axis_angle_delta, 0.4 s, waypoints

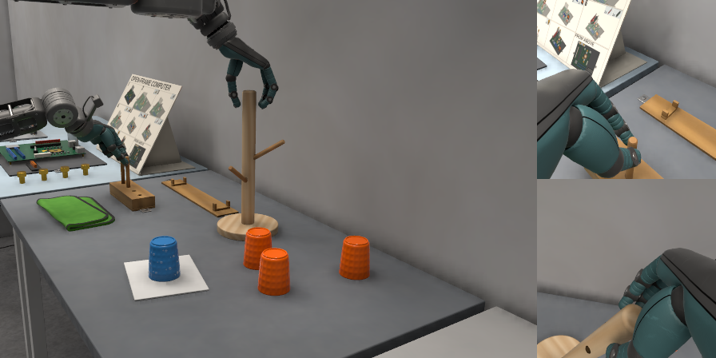R 657 -79 1095, 0 1 -100, 90 -43 0, 38, tips 15 20 124, 21 73 125, 4 73 125, -12 74 121. L 507 284 906, 49 -29 -82, -51 -86 0, 0, tips 15 -37 124, 16 -57 125, 6 -45 64, -10 -42 57. Base. Camera 7 -1094 1262, 55 79 -27, 82 -56 2

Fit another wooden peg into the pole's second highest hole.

right position: 0.0 0.0 0.3; rotation: -0.23 -0.36 0.90 1.4; gripper: 1.0; thumb: 0.1 1.9 -0.4; index: -0.1 -1.2 -0.2; middle: 0.0 -0.8 -0.1; ring: 0.0 -0.9 0.0
left position: 0.1 -0.9 4.4; rotation: 0.41 -0.40 -0.82 2.7; thumb: 0.1 -0.8 -0.2; index: 0.1 0.7 -0.2; middle: 0.0 0.0 0.0; ring: 0.0 0.1 0.0
base: 0.0 0.0 0.0
